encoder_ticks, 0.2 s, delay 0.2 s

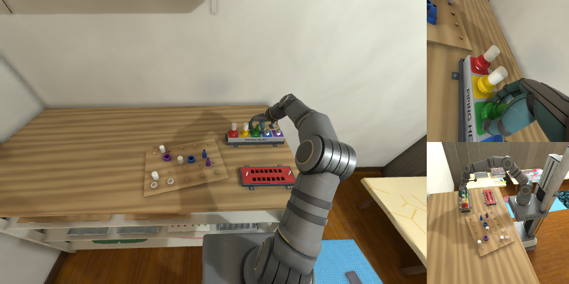R joints 31 39 22 70 20 54 -69, 597 -68 65, -1 -2 -100, 73 68 -2, 31, tips 13 17 105, 20 60 105, 5 60 105. Torso joints 449. Base. Camera 20 156 583, 70 -2 -72, -3 -100 0
2403,2492,2297,2849,2280,2666,1267,31,13,17,105,20,60,105,5,60,105,449,0,0,2048

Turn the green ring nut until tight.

2416,2567,2329,2739,2268,2789,1157,15,13,23,103,20,57,105,5,56,104,449,0,0,2048
